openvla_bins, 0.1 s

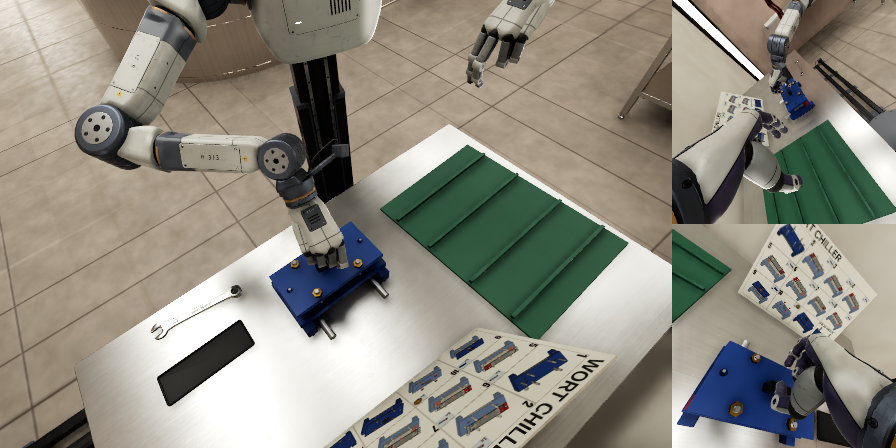R -9 62 708, 10 57 81, 47 69 -55, 13, tips 17 27 107, 17 68 108, 6 43 74, -10 40 66, -21 39 59. L 286 -288 652, 10 57 81, 77 -56 29, 70, tips 15 -5 125, 24 -89 125, 6 -89 125, -10 -40 66, -22 -40 59. Base. Camera 745, -10 -57 -82

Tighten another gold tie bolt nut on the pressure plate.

110 130 132 126 118 113 36 128 128 128 128 128 128 128 128 128 128 128 128 128 128 128 128 128 128 128 128 128 187 128 128 128 128 128 128 128 128 128 128 128 128 128 128 128 128 128 128
